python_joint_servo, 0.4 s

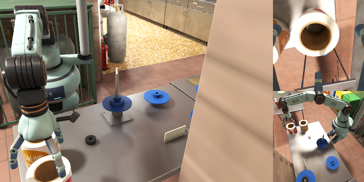R joints -3 54 40 0 74 30, 687 33 185, 8 1 -100, 88 -47 6, 140, tips 0 -78 147, 68 39 147, -68 39 147. Torso joints 279. Camera 1162 130 659, -82 27 -51, 29 96 4
arm.servo_j([-0.047, 0.946, 0.694, -0.004, 1.293, 0.531])
arm.gripper.move(0.140)
arm.move_thumb(0.000, -0.078, 0.147)
arm.move_index(0.068, 0.039, 0.147)
arm.move_middle(-0.068, 0.039, 0.147)
torso.move(0.279)

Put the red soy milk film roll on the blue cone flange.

arm.servo_j([-0.046, 0.957, 0.711, -0.004, 1.268, 0.531])
arm.move_index(0.067, 0.038, 0.147)
